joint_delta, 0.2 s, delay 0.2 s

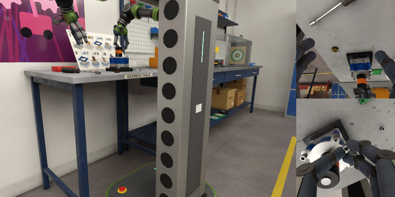R joints -9 -6 107 28 -80 119, 446 -126 987, 2 -12 -99, -35 -93 10, 0, tips 0 -9 144, 12 10 147, -12 1 144. L joints 12 -16 116 35 -72 158, 401 182 1012, -10 -36 -93, 97 -26 0, 96, tips 0 57 145, 12 -56 147, -12 -56 147. Torso joints 827. Base. Camera -521 670 918, 67 -72 -20, -73 -68 1

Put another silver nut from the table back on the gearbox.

R469512491465532567500t500506497i500490496m500498499 L500500500500500500501t500500500i500500500m500500500 B500500500
